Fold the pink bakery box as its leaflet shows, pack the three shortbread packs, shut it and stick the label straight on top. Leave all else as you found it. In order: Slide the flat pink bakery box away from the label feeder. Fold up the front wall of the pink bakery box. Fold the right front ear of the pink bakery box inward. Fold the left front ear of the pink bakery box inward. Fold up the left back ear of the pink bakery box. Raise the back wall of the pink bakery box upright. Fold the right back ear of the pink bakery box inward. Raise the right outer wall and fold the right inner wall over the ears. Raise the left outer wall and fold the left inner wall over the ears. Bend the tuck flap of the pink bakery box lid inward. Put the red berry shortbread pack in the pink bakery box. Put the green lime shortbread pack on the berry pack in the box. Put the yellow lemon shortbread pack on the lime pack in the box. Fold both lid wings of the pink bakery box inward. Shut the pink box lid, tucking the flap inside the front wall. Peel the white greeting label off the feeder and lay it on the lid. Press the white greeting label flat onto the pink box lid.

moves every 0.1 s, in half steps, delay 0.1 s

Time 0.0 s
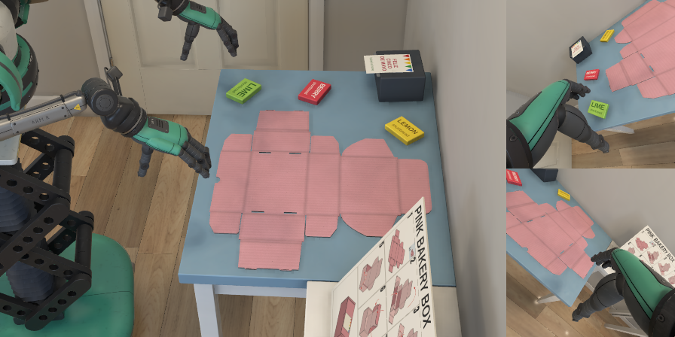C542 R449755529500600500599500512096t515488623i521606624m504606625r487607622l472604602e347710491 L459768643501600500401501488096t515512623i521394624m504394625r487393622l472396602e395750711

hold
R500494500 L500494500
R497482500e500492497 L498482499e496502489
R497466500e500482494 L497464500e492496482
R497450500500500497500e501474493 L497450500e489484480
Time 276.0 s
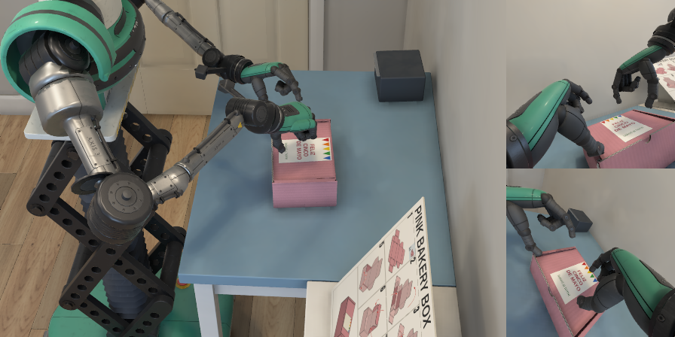C542 R508775568508597521580481556034t516513624i515579625m507543575r490540566l479539560e430729477 L504773603552551432436576508055t509509621i515421625m507456574r490460566l479461560e412749702

R499480354498502517500 L487484595499496504500t506478503e507398575
R499482351498500514500 L486486596t503488501
R499484370500500513500 L488488585499498504500
R498490398498500511500 L489492567500498503500
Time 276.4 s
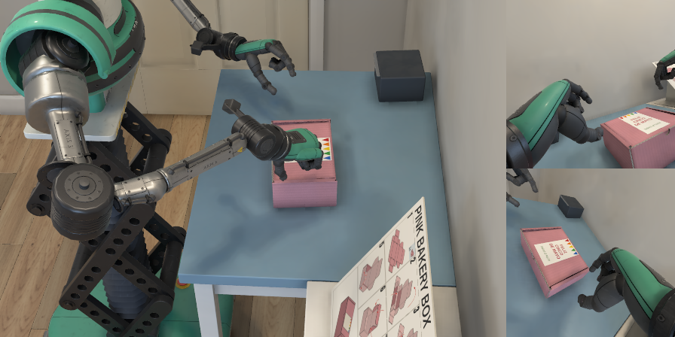C542 R507771539499598520582489556033t515514624i515579625m507543575r490540566l479539560e419716469 L501770622552553433433574506033t515487625i515421625m507456574r490460566l479461560e414728716

R499494443499500507500 L496496539
R500498479 L498498514
hold
hold
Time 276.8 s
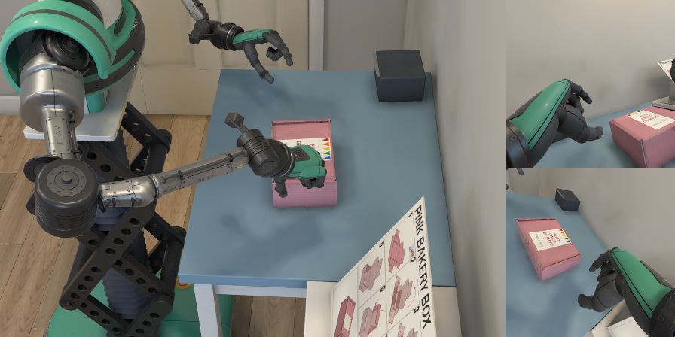C542 R507770532496598520582492556033t515514624i515579625m507543575r490540566l479539560e417713468 L500770627552553433433574506033t515486625i515421625m507456574r490460566l479461560e415722718

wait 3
L499500502
hold
L497500500
hold
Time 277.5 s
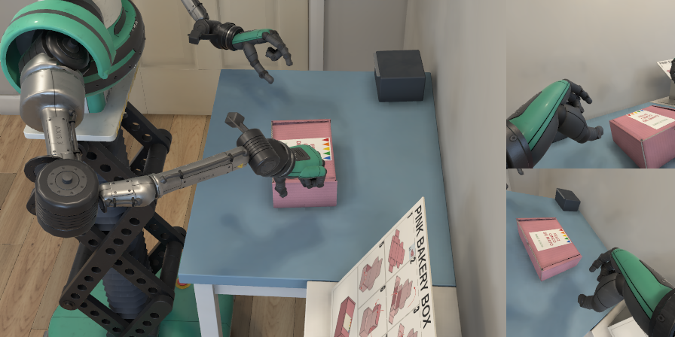C542 R507770532496598520582492556033t515514624i515579625m507543575r490540566l479539560e417714468 L500770627552553433433574506033t515486625i515421625m507456574r490460566l479461560e415722718

hold
hold
hold
hold
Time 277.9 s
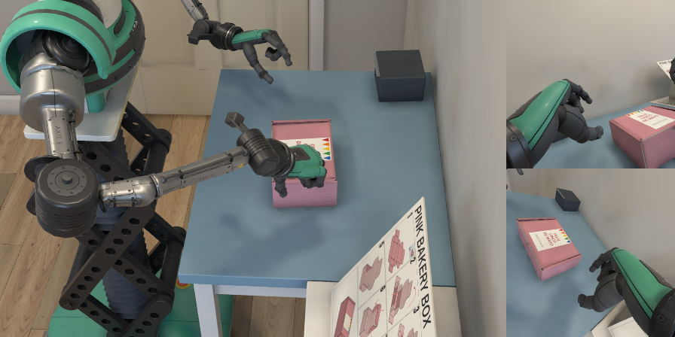C542 R507770532496598520582492556033t515514624i515579625m507543575r490540566l479539560e417714468 L500770627552553433433574506033t515486625i515421625m507456574r490460566l479461560e415722718

hold
hold
hold
hold
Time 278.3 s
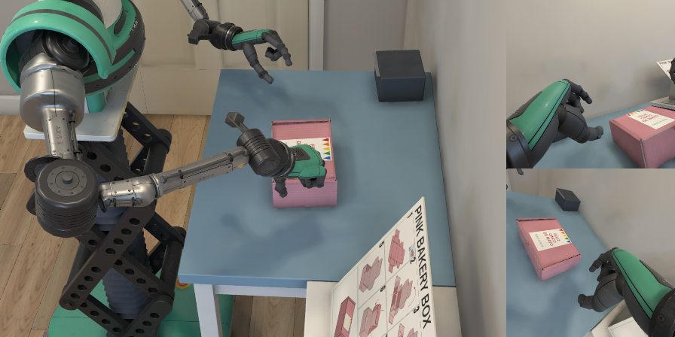C542 R507770532496598520582492556033t515514624i515579625m507543575r490540566l479539560e417714468 L500770627552553433433574506033t515486625i515421625m507456574r490460566l479461560e415722718

done
